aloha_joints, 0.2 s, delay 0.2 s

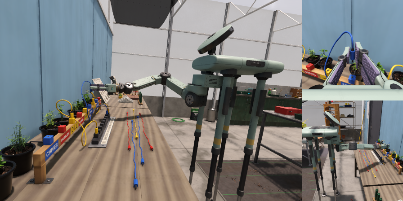R joints 67 111 -101 106 -23 -22 -46, 931 -50 1062, 95 31 -2, 31 -95 -1, 12. Torso joints 615. Base. Camera 682 1023 1174, -14 -98 -16, -99 13 8
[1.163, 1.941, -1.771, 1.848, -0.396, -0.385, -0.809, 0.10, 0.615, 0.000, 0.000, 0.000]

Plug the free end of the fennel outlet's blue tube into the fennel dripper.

[1.087, 1.862, -1.876, 1.874, -0.368, -0.577, -0.904, 0.00, 0.614, 0.000, 0.000, 0.000]
